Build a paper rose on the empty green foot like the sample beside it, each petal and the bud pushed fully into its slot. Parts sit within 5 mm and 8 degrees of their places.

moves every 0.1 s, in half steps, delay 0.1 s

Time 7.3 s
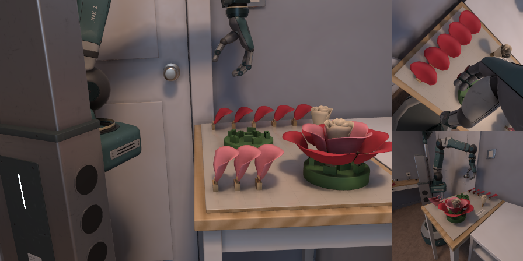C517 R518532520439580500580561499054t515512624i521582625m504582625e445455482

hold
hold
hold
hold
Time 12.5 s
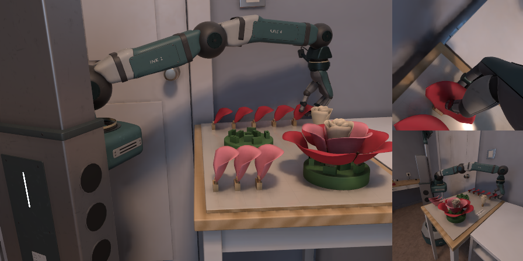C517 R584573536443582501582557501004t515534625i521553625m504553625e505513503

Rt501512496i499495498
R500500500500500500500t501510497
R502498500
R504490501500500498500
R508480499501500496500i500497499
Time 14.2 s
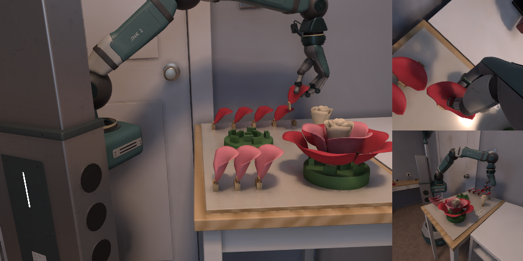C517 R570553510443582501582557500000t515539624i521551625m504552624e489480489

R439506416499500504500
R441510419499500504500
R449516430499500504500
R458518443499500504500
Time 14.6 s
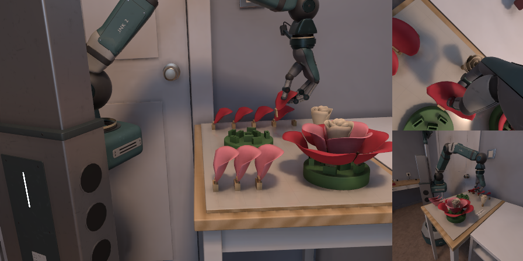C517 R557554493441581501581559499000t515539624i520551625m504551624e479470481

R471522462m500497498
R483522477
R494516489
hold
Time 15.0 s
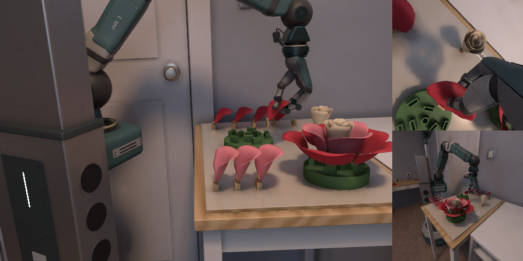C517 R550558484440580501580560499000t515539624i520551625m504551624e475467478

hold
hold
R500506502500502500500
R500512502500504500500
R500516502500504500500
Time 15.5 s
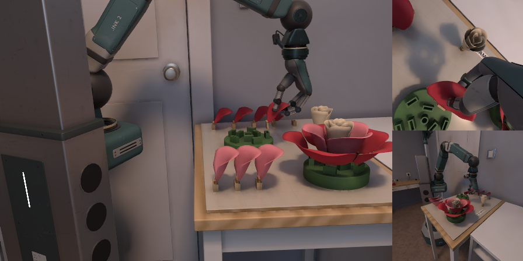C517 R550559484440580501580560498000t515539624i520551625m504551623e476467478

R500516502
R502516500
R504518499
R506522499
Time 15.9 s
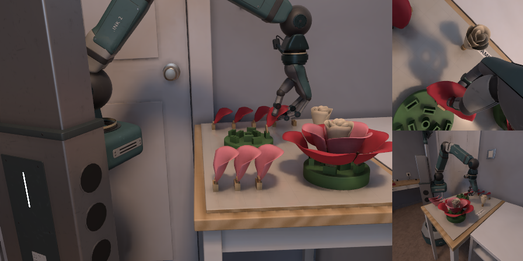C517 R550562484440580502580560497000t515539624i520551625m504551623e477468478

R504524499
R502518500
hold
hold
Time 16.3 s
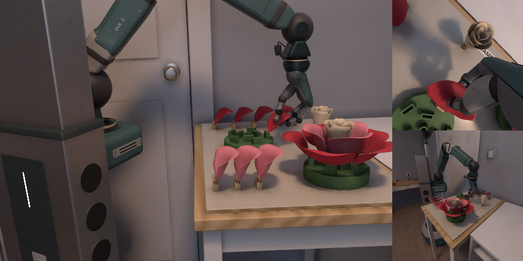C517 R551566484440580502580560497000t515538624i520550624m504550623e479469478

Rt501509497i500496499
Rt501507498i500497500
R498500500t500502500i500499500m500499500
R498496500t500499500i500501499m500501500
R502498500t500497500i500503499m500504500
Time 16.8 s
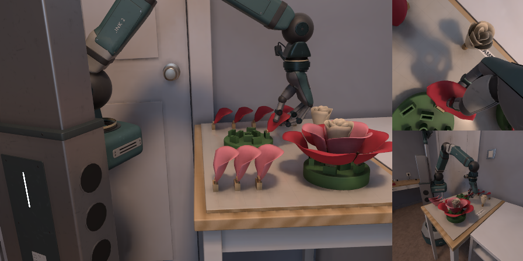C517 R551566484440580502580560497000t515537624i521551625m504550623e479469478

R508498501t500495500i500506500m500506500
R516496500t500488499i500516500m500514501
R522492499t500491500i500514501m500513502
R531486498
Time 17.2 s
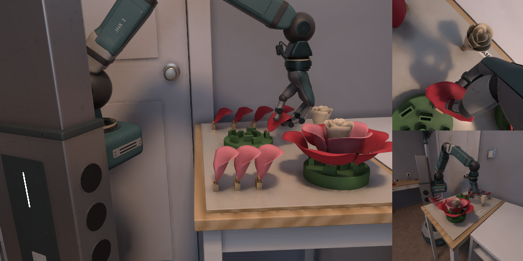C517 R552566484440580502580560497010t515532624i521557625m504557623e480470478

R536478501m500504501
R531456507t501500500
R521438519
R521438550m500501500
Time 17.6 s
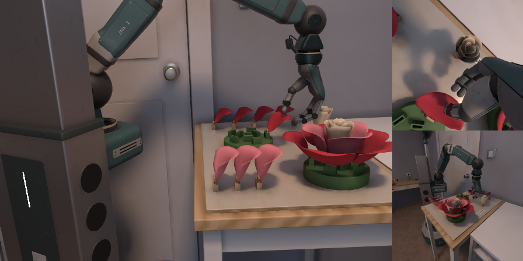C517 R559561484440580502580560497026t515526624i521567625m504567625e483473478

R529454579500498500500
R534482598
R534506602500498500500
R532524604500496500500
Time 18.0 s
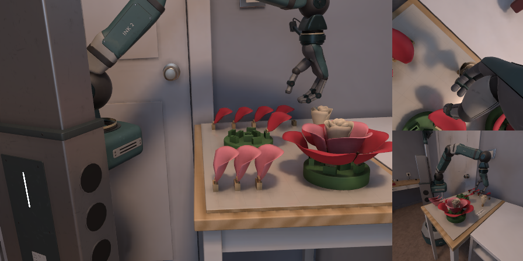C517 R565551498440580502580560498026t515526624i521567625m504567625e486476483

R530536603
R528544601500498500500
R524548596
R520548586
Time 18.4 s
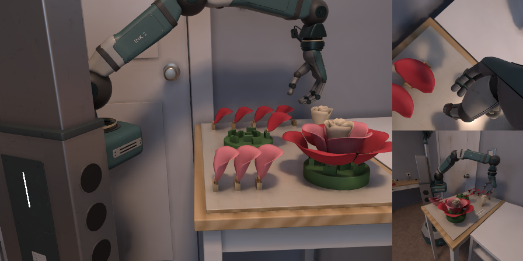C517 R571558519439580500580561500026t515526624i521567625m504567625e494487493

R514546571500498498500
R507540551
R501532535
R499518518
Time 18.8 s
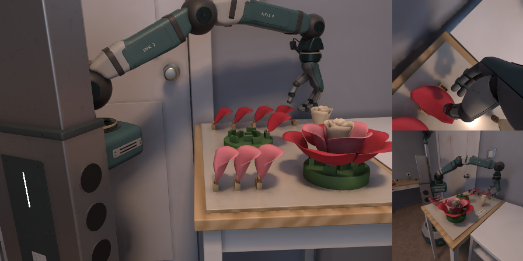C517 R574567534440580500580560501026t515526624i521567625m504567625e499498501

hold
hold
hold
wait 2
R500500498
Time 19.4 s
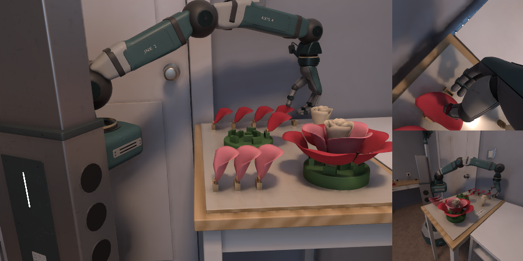C517 R574569536440580500580560501026t515526624i521567625m504567625e500499502

hold
R500500498
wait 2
R490506501t500505500i501495500m500496500
R480512499
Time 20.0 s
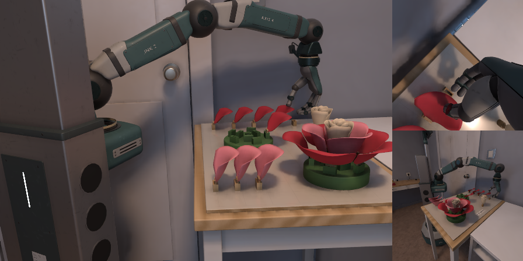C517 R574569536440580500580560501026t515526624i521567625m504567625e500499502

R474514498500502500500i500495500m500495500
R474514498t500499500i500495500m500495500
R478510501i500495500m500495500
R482508501i500495500m500495500
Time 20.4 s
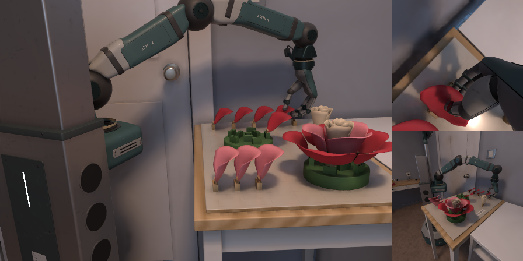C517 R570572536440580500580560500016t515531624i521561625m504562625e497494502

R490504501i500495500m500495500
Ri500495500m500495500
Ri500494500m500495500
Ri500495500m500495500
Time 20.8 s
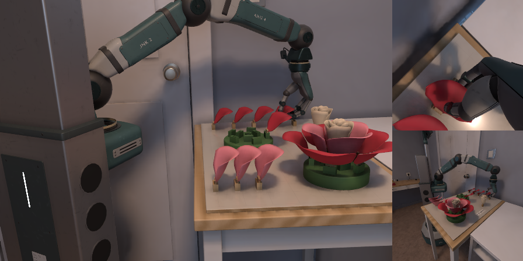C517 R567573536440580500580560500012t515529624i521555626m504556625e495491502

Rt500504500i500498499m500499500
Rt500508499i499496498m500499499
Rt500506500i500499500m500498500
R500498500t500505500
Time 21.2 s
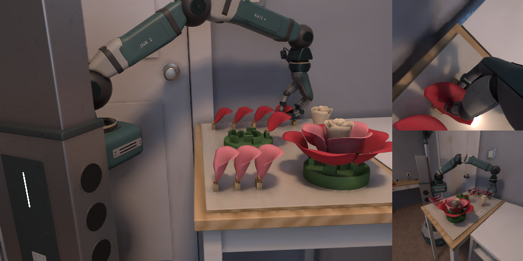C517 R567573536440580500580560500005t515532624i521550625m504553625e495491502

R502490500t500502499i500499499m501500500
R506482501t501507498i499495497m500500499
R510470499t501510496i499493496m500499498
R510464497500498500500t501510497i500495498
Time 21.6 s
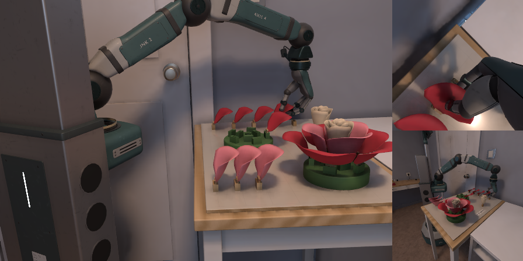C517 R568571536440580500580560500003t515533624i521550625m504551625e495491502

R509450495500492500500t501510497i500496499m500498499
R500440488500480500500
R478432469500462500500i499496499
R456434451500446500500
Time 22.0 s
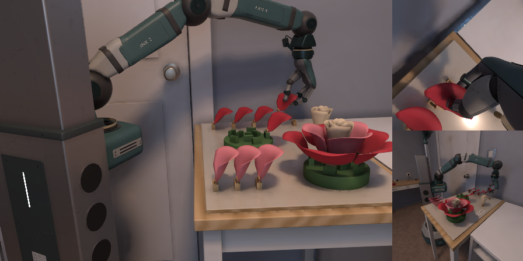C517 R569562535440580496580560505000t515536623i521548624m504550624e495490501

R440446443500432500500i499495498
R432462440500424502500
R426476439500420502500
R422488438500420502500
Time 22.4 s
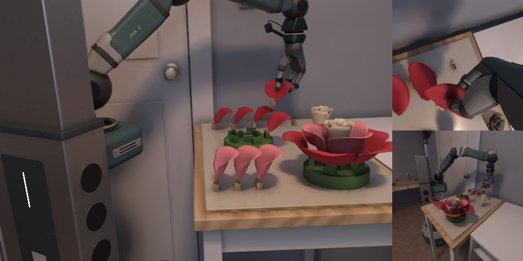C517 R558551523448580471570560539000t515536623i520548624m504550624e484476495

R420500438500426502500
R422512438500432502500
R435526446500446500500
R449534458500462500500
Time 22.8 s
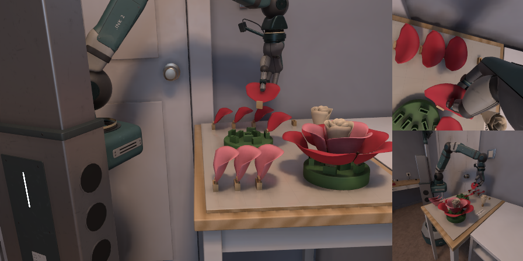C517 R543550509470580448540560569000t515536623i520548624m504550624e470464489

R471538476500478502500
R486534488500488502500
R496522497
hold
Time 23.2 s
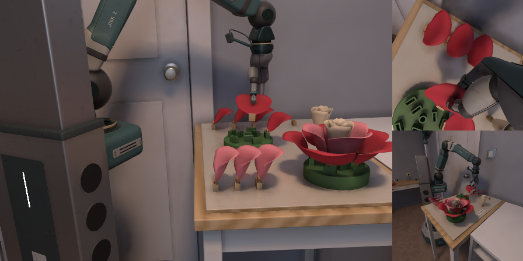C517 R536557503481580443526560576000t515536623i520548624m504550624e465462487

R500500500
hold
R500500500500502500500
R504502499500510500500m500498499
R507506497500516500500
